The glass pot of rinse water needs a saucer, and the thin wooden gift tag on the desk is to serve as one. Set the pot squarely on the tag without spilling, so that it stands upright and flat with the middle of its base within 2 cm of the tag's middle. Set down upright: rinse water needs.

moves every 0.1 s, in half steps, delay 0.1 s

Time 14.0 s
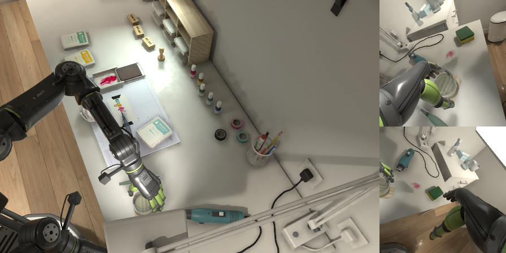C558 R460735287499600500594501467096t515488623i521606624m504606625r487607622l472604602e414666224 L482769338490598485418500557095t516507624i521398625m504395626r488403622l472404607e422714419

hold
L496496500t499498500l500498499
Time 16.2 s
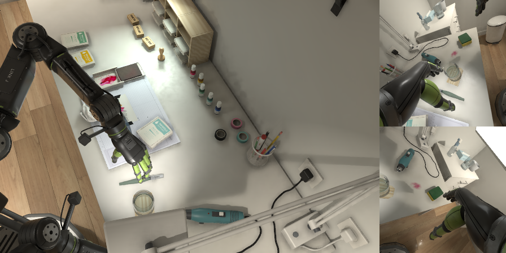C558 R460735287499600500594501467096t515488623i521606624m504606625r487607622l472604602e414666224 L470745356490598485417500556094t515507624i521398626m504398626r488399622l472399604e400684427

hold
hold
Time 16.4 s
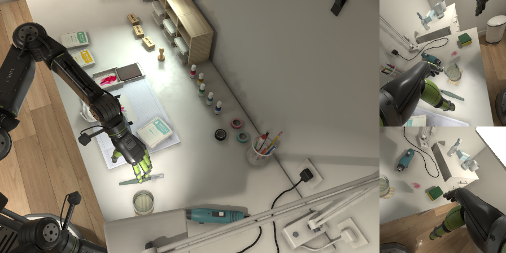C558 R460735287499600500594501467096t515488623i521606624m504606625r487607622l472604602e414666224 L470745356490598485417500556094t515507624i521398626m504398626r488399622l472399604e400684427

hold
hold
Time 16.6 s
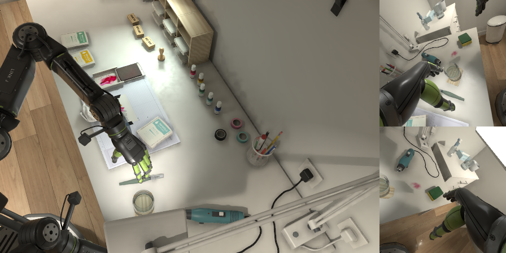C558 R460735287499600500594501467096t515488623i521606624m504606625r487607622l472604602e414666224 L470745356490598485417500556094t515507624i521398626m504398626r488399622l472399604e400684427

done
